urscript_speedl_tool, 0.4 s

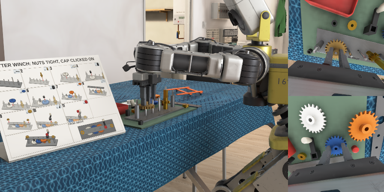R 28 323 1641, 0 100 0, 60 0 80, 34. L 6 295 1441, 0 100 1, 59 0 80, 19. Base. Camera 367, 0 19 98, 100 0 0

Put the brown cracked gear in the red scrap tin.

speedl(in_tool([0.000, 0.000, 0.000, 0.00, 0.00, 0.00]), a=5) # right
rq_move(177) # right
speedl(in_tool([0.072, -0.012, -0.132, 0.00, 0.00, 0.00]), a=5) # left
rq_move(255) # left
set_base([0.000, 0.000, 0.000])
